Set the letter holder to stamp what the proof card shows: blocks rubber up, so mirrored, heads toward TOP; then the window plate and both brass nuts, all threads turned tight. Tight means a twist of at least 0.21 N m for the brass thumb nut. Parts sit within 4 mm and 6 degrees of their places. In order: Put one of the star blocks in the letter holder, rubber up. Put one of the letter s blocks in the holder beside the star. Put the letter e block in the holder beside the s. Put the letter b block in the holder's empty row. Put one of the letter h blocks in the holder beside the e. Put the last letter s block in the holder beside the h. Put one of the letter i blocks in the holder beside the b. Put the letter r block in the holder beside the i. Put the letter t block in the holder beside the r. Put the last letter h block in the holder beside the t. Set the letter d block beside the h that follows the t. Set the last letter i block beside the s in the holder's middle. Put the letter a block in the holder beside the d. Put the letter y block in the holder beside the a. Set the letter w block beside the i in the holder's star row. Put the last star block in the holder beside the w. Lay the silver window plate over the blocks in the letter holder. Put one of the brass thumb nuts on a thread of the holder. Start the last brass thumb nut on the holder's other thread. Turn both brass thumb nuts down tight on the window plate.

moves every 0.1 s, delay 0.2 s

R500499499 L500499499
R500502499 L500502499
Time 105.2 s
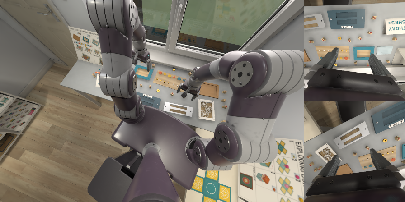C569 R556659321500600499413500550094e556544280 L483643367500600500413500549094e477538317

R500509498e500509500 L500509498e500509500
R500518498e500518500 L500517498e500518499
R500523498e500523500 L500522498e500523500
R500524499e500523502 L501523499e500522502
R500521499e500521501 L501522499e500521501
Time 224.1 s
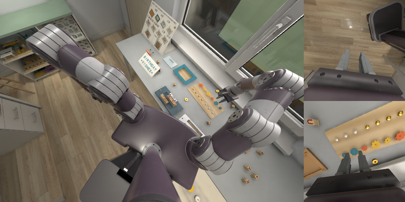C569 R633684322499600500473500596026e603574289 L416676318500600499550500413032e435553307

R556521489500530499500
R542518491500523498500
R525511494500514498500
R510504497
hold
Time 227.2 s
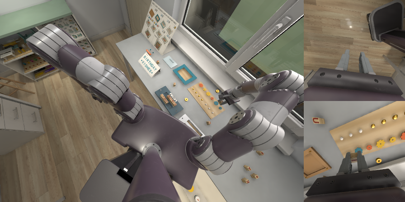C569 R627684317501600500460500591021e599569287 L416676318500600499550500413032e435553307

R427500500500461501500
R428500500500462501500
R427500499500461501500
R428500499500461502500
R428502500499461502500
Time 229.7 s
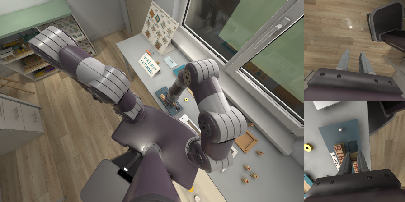C569 R534697318500600500416500446021e539572300 L416677318500600499550500413032e436554307

R500506499
R500505500
R500504500
R500505500
R500504500
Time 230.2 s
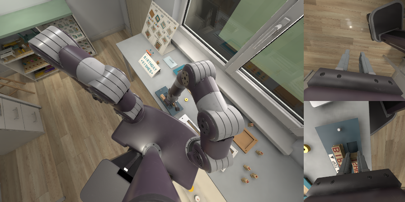C569 R534700318500600500416500445021e539575301 L416677318500600499550500413032e436554307

R500505499500500500511
hold
hold
hold
hold
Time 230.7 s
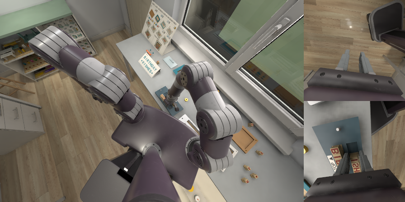C569 R534702318500600500416500446032e538577302 L416677318500600499550500413032e436554307

hold
R501482500
R503465499500501500500
R516459493500504500500
R532463486500508500500
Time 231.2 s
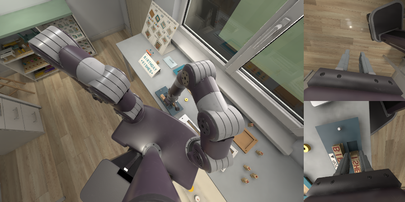C569 R534697318500600500416500446032e539574301 L416677318500600499550500413032e436554307

R549477481500513500500
R560492477499517500500
R566499474499518500500
R567500473499519500500
R567500472499519499500
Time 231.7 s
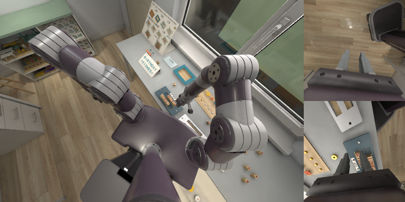C569 R557685310499600500406500465032e554560293 L416677318500600500550500413032e436554307

R566500471500518499500
R565500467500519499500
R564500464499519499500
R560500459499519499500
R558500455500519499500
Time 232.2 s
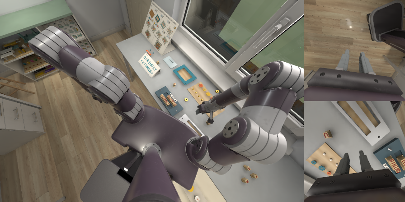C569 R590685296499600500400499498032e581559285 L416677318500600499550500413032e435554307

R555499452500520499500
R552499448499520499500
R547500444499519499500
R543500442499519499500
R540499440499519499500
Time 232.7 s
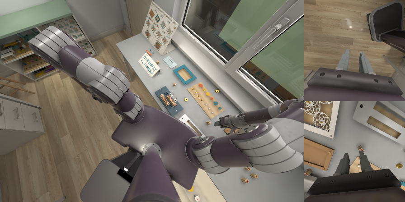C569 R619685272499600501406499533032e603559266 L416677318500600500550500413032e435554307

R538499438498518499500
R537500437498518499500
R536501437498518499500
R536503438499519500500
R536507439499519500500
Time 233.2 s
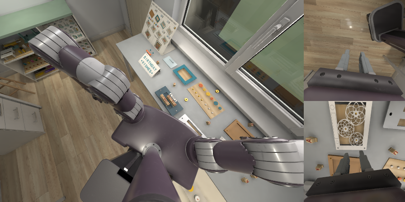C569 R640685240500600501422499562032e614562242 L416677318500600500550500413032e435554307

R534515441498517499500
R531520445498516499500
R525519456499513499500
R518514468499510499500
R509507484
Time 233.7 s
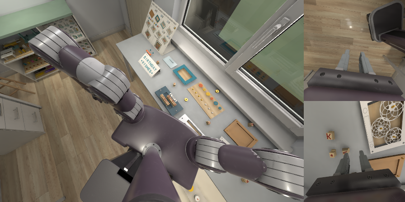C569 R657692211499600501445499584032e621574222 L416677318500600500550500413032e435554307

hold
R500500499
R499500500499500500500
hold
hold
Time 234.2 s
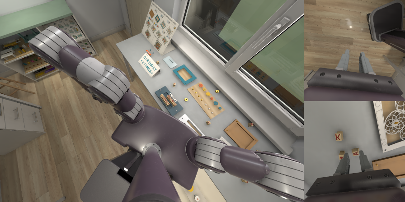C569 R661695204500600500450500587032e623580217 L416677318500600500550500413032e435554307

hold
hold
R500499501
hold
R500499501
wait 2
R505504506500501500500
R510510510
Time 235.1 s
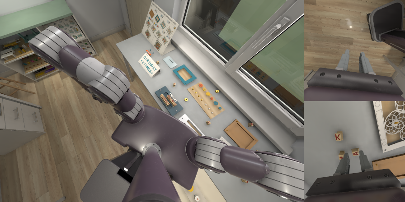C569 R661695205500600500450500587032e624580217 L416677318500600500550500413032e435554307

R508513507
R503512502
R500514501
R500515500
R500511500
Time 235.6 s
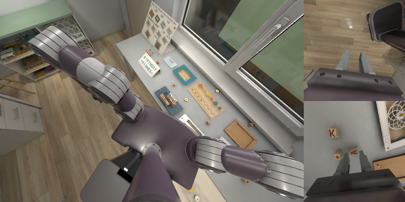C569 R664701207499600500451500587032e626585218 L416677318500600500550500413032e435554307

R500506500
hold
R499500501500500500468
hold
hold
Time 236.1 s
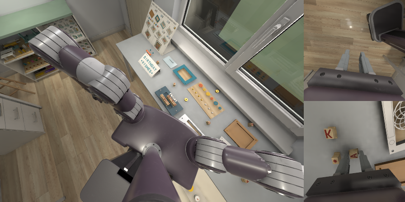C569 R664705207500600500451500587032e627590218 L416677318500600500550500413032e435554307

hold
R500496500
R500482500
R498466502
R493455509500498500500
R486453520500494500500
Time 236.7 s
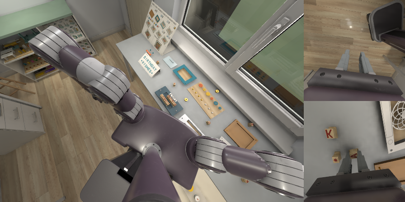C569 R664702207500600500451500587021e626587218 L416677318500600500550500413032e435554308

R474468537500489501500
R464487551500485501500
R459497557501483501500
R459500558501483501500
R459500558501483501500
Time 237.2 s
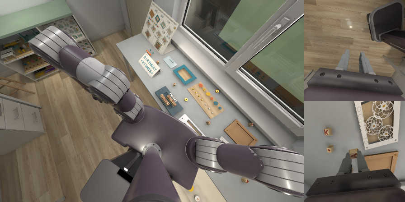C569 R654685222501600499439501579021e619567228 L416677318500600500550500413032e435554308

R458500558501483501500
R458500558501483501500
R458500558501482501500
R457500557501482501500
R456500556501482501500
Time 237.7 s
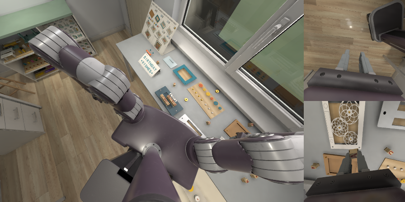C569 R632685252501600499417501556021e611561249 L416677318500600500550500413032e435554307

R454500554501483501500
R453500553501483501500
R450500552501482501500
R448500550501482501500
R446500548501482501500
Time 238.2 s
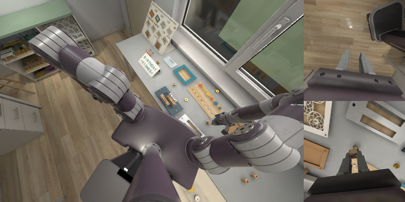C569 R609685281501600499404501527021e597559272 L416677318500600500550500413032e435554307

R445500546501483502500
R443500545501483502500
R443500542501483502500
R443500542501483502500
R442500542501482502500
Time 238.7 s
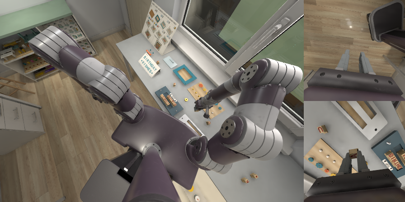C569 R581685306501600499400501495021e574560290 L416677318500600499550500413032e436554307

R441502542501482501500
R443505541501483501500
R445511540501483502500
R448516538501484502500
R458516530501487501500
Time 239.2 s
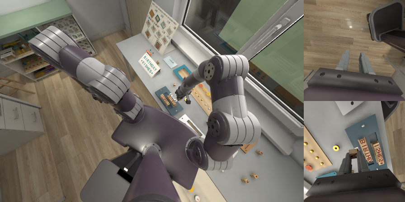C569 R551686329501600499407501464021e552565299 L416677318500600499550500413032e436554307

R470512521501491501500
R484506511501495501500
hold
hold
hold
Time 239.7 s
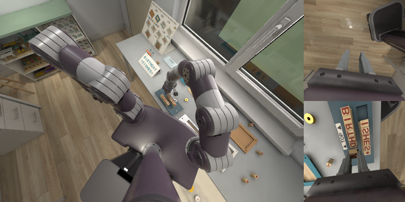C569 R532693342501600499416500446021e540577305 L416677318500600499550500413032e436554306

hold
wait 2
R501499498
hold
hold
R500500499
